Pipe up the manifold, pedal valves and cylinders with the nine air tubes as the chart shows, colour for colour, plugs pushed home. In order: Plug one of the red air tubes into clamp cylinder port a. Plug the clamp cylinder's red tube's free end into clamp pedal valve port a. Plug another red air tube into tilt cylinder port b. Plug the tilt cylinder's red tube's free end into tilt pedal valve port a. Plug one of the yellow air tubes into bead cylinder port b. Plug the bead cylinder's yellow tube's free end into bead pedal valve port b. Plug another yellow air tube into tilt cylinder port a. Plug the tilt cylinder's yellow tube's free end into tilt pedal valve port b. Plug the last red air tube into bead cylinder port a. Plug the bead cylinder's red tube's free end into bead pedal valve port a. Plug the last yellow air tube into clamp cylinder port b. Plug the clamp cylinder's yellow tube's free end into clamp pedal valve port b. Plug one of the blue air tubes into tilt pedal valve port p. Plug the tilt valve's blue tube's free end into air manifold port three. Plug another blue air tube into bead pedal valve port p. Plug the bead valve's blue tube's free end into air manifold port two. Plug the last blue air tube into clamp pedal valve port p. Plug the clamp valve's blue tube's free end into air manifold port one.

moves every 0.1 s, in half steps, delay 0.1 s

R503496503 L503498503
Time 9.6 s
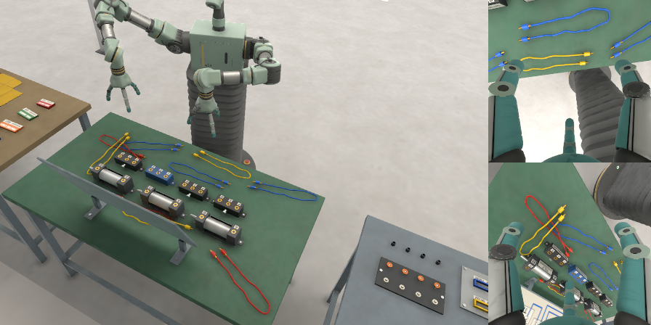C546 R371747585500600500600500492142t500418647i571541647m429541647e353657647 L472749550500600500400500508142t500582647i571459647m429459647e540690571

hold
hold
hold
R502498501
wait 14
R503490503 L502492501
R503476503e500482494 L502476501e496482499
R501458502e500462494 L502458501e496464499
R501444502e500448492 L502444501e496448499
R502444501e500446492 L503446503e496448499
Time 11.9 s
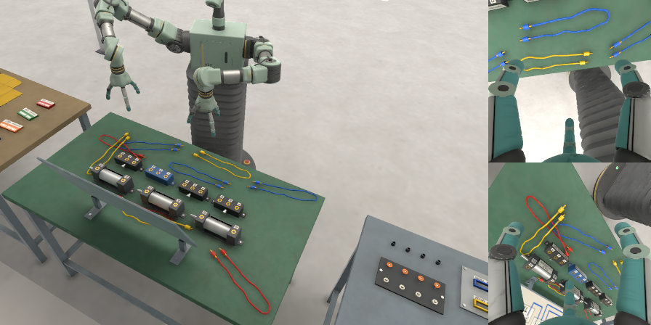C546 R371744585500600500600500492142t500418647i571541647m429541647e353655647 L472746549500600500400500508142t500582647i571459647m429459647e539688571

R503458503e500460492 L503460503e496462499
hold
hold
hold
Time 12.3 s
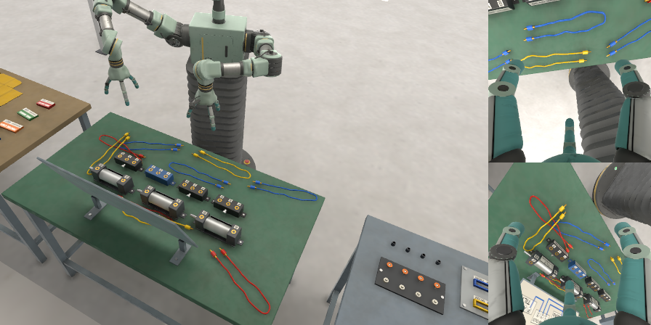C546 R371738585500600500600500492142t500418647i571541647m429541647e353648647 L472739549500600500400500508142t500582647i571459647m429459647e539681571

hold
hold
hold
hold
L501498504501500502500
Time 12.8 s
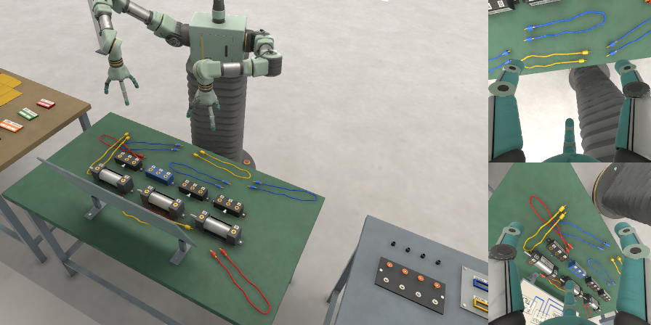C546 R371737585500600500600500492142t500418647i571541647m429541647e353648647 L472739549500600500400500508142t500582647i571459647m429459647e539680571

L500500506503502503500
L496502509504504507500
L494504514507506509500e501510498
L490504517510506512500e506510498
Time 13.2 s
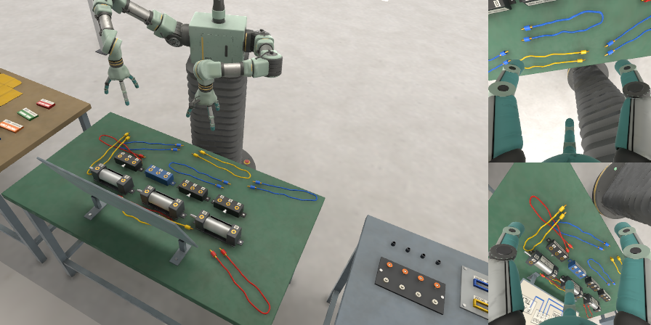C546 R371737585500600500600500492142t500418647i571541647m429541647e353648647 L472739550499600501400499509142t500582647i571459647m429459647e540681570

L486506523513508515500e506510498
L482506526516510519500e510520497
L479508531518510522500e512524497
L476506534520512528500e513526496
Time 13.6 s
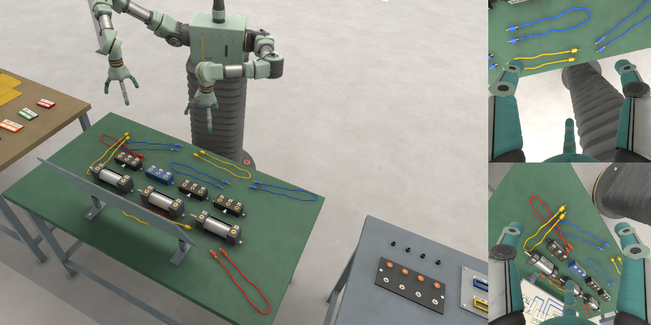C546 R371737585500600500600500492142t500418647i571541647m429541647e353648647 L469741553492599507401491513142t500582647i571459647m429459647e541683570

L473504537521512531500e518530497
L469500538522510535500e520536497
L466496541525510539500e522538498
L462490542526508543500e522542498
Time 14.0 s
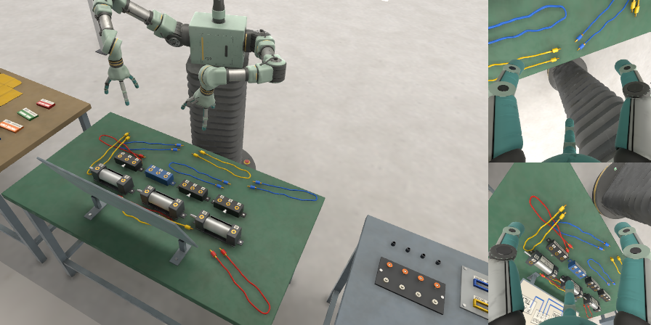C546 R371737585500600500600500492142t500418647i571541647m429541647e353648647 L463742559475595521406471517142t500582647i571459647m429459647e544687570

L460484542527506546500e525544499
L459476540528504550500e527544501
L460468536529502554500e530548502
Re502500491 L460458530529496558500e535548505
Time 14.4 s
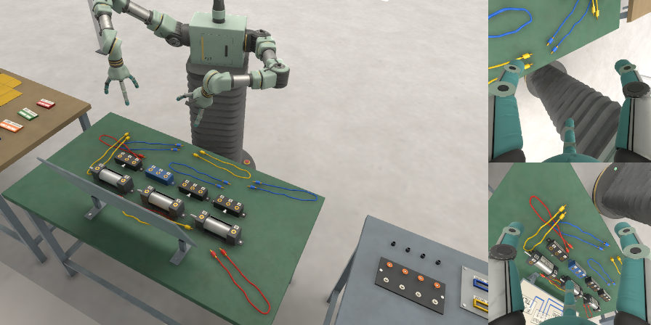C546 R371737585500600500600500492142t500418647i571541647m429541647e353648647 L456739566454581535417447515142t500582647i571459647m429459647e548693570

L462450521529492560500e537552506
L466444512530486562500e538556508
L471436500532480562500e538556510
L479432485532474562500e539556512
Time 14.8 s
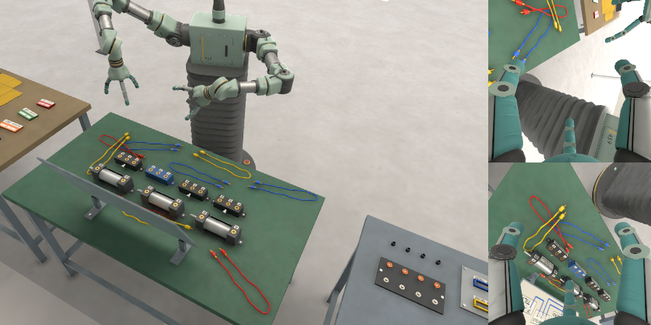C546 R371737585500600500600500492142t500418647i571541647m429541647e353648647 L449732569432560543435424504142t500582647i571459647m429459647e554700571

L485428469532468562500e544558517
L497430451533462559500e540562518
L507434434534456557500e543560521
L519440418535450552500e544562525
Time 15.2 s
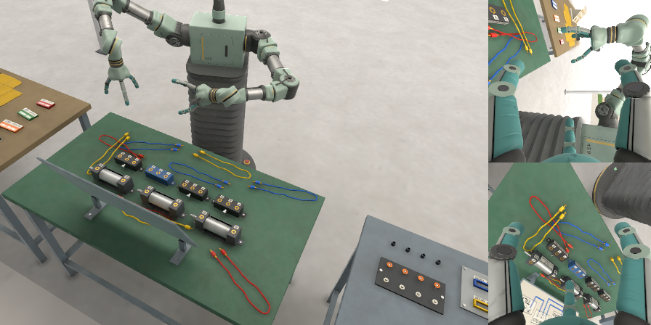C546 R371737585500600500600500492142t500418647i571541647m429541647e353648647 L445719563410522536469408478142t500582647i571459647m429459647e561709573

L533454402538444548500e545558527
L548468389538438541500e546560531
L563488381543434534500e546556533
L575510375544432525500e547556537
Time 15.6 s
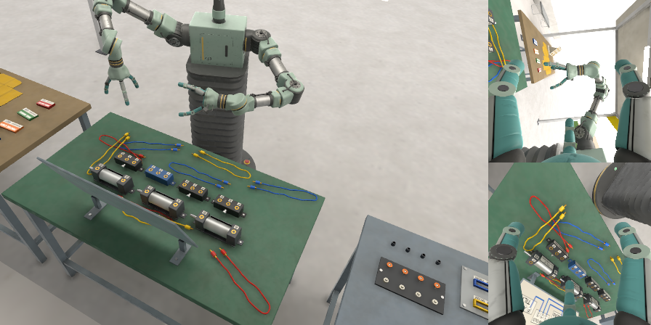C546 R371737585500600500600500492142t500418647i571541647m429541647e353648647 L449712550401496513498409458142t500582647i571459647m429459647e568717577

L588536376547432518500e546554539
L599560379551432511500e544552540
L608584389553434504500e545550544
L616608402557438495500
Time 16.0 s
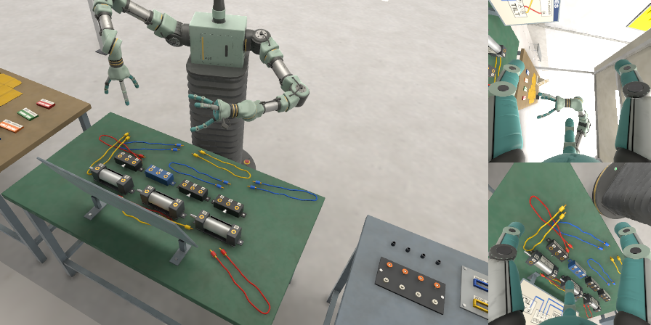C546 R371737585500600500600500492142t500418647i571541647m429541647e353648647 L464717526406486469531426441142t500582647i571459647m429459647e576725583

L621626421561444489500
L621638444567450488500e544536548
L621636466572456490500e544530548
L615626489577464500500e546520545
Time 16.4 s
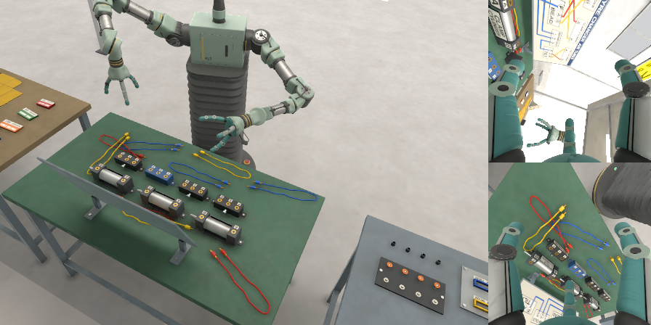C546 R371737585500600500600500492142t500418647i571541647m429541647e353648647 L483737512420506441547446431142t500582647i571459647m429459647e584732591

L609604505579470509500e547506543
L604580515580472517500e546496539
L601556520576474520500e546488539
L597538527572476520500e546482537
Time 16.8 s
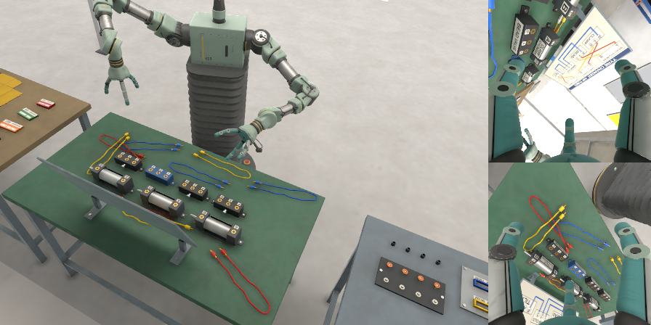C546 R371737585500600500600500492142t500418647i571541647m429541647e353648647 L501754512430529435562480424142t500582647i571459647m429459647e592734598

L591528535565480517500e544480538
L583518544560486515500e544478538
L575510554557492511500e539480537
L567500562552498508500e540478539
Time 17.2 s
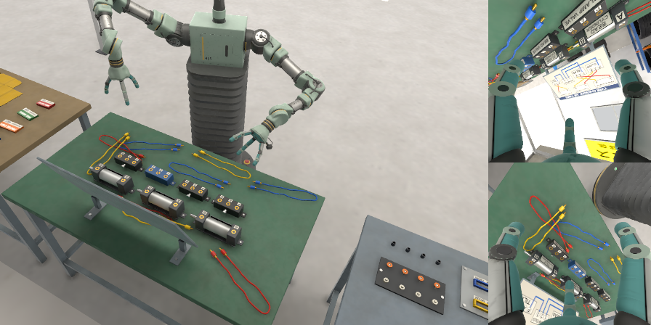C546 R371737585500600500600500492142t500418647i571541647m429541647e353648647 L515760517433545441570513430142t500582647i571459647m429459647e599731605

L561492572545506504500e535480538
L555484580534516497500e533484538
L550480582519528486500e526490534
L545476579502540479500e518498528
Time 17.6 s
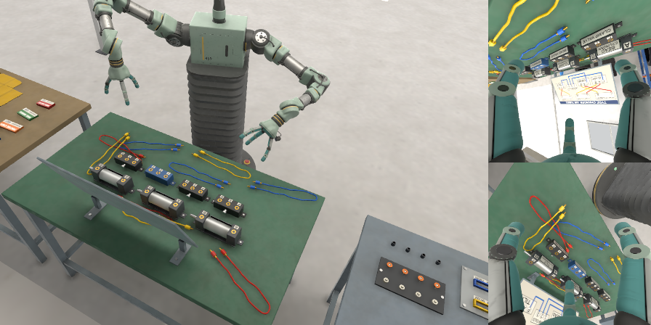C546 R371737585500600500600500492142t500418647i571541647m429541647e353648647 L525760529431556455568530433142t500582647i571459647m429459647e606728612

L541476572490548472500e513504525
L541478565481552468500e510508522
L543480559476552467500e507510517
L544480554474552468500e507510517
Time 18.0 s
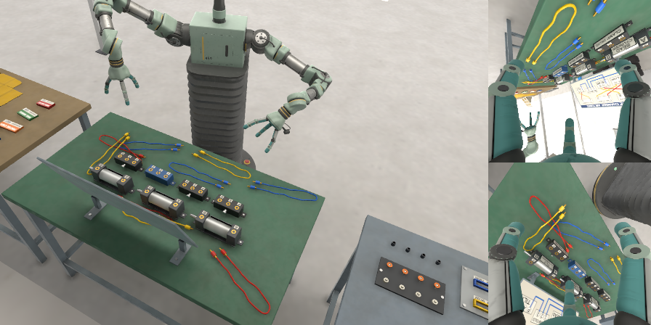C546 R371737585500600500600500492142t500418647i571541647m429541647e353648646 L530757539430564468556520420142t500582647i571459647m429459647e609728617

L545482552473550470500e507506517
L547482549474548472500e504508515
L548484545476546473500e504508515
L545486542477544475500e503508512
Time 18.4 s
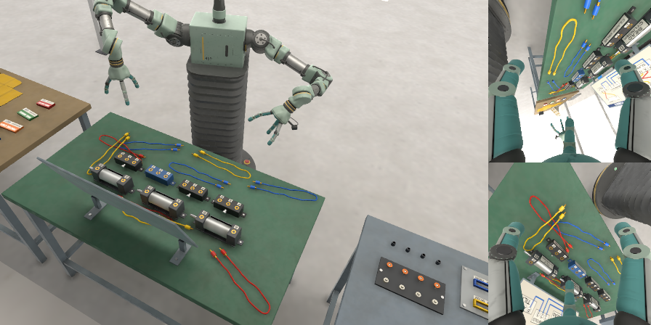C546 R371737585500600500600500492142t500418647i571541647m429541647e353648646 L539754548435572478530498405142t500582647i571459647m429459647e611728621

L544486538479540477500e503506510
L543488534480538479500e503506510
L540488531482534480500e502504508
L537490529484530481500e502504508
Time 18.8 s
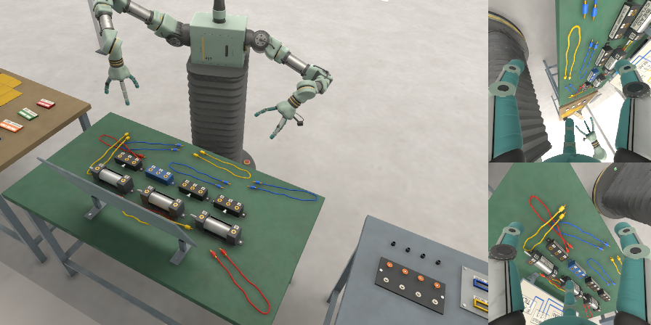C546 R371737585500600500600500492142t500418647i571541647m429541647e353648646 L546753554440578483508484402142t500582647i571459647m429459647e612729623

L534490526485528483500e502502506
L529490523487524485500e501502504
L526492518488520487500e501500502
L521492515491516490500e501502502
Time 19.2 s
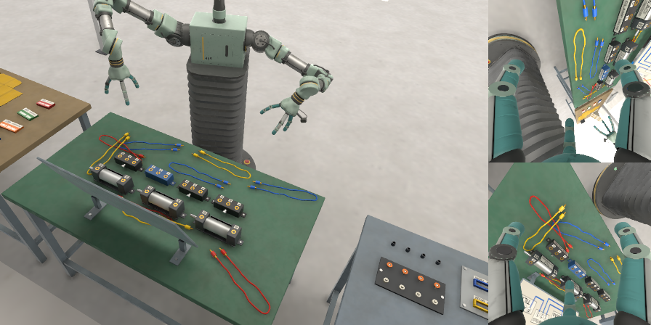C546 R371737585500600500600500492142t500418647i571541647m429541647e353648646 L551751558445582485491476403142t500582647i571459647m429459647e613729625

L516494512493514491500e501502502
L513494509e498504499
L508496506497506497500e497502497
hold
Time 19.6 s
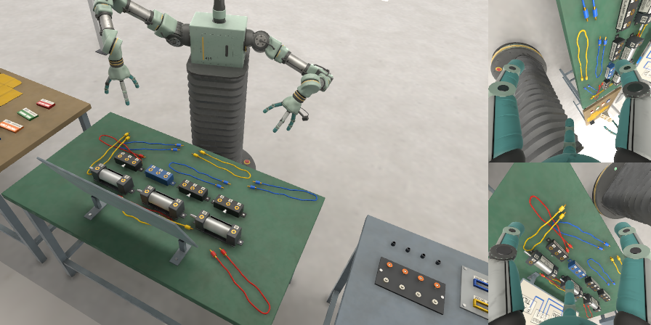C546 R371737585500600500600500492142t500418647i571541647m429541647e353648646 L554751559447584486483473405142t500582647i571459647m429459647e613729626

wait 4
L499496504
hold
hold
L499496504
hold
hold
Rt500507500i494496500m506496500 L481488505t500492500i493504500m507504500
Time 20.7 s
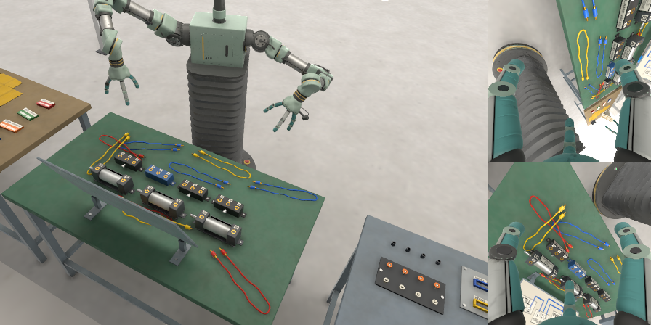C546 R371737585500600500600500492142t500418647i571541647m429541647e353648646 L554751560447584486482473405142t500582647i571459647m429459647e613729626

Rt500512500i490494500m510494500 L460476507t500488500i490506500m511506500
Rt500511500i490494500m510494500 L430462509t500489500i490506500m510506500
Rt500509499i491495499m509495499 L410452511t500492500i491505500m509505500
Rt500506500i491495500m509495500 L389444512t500494500i490505500m510506500
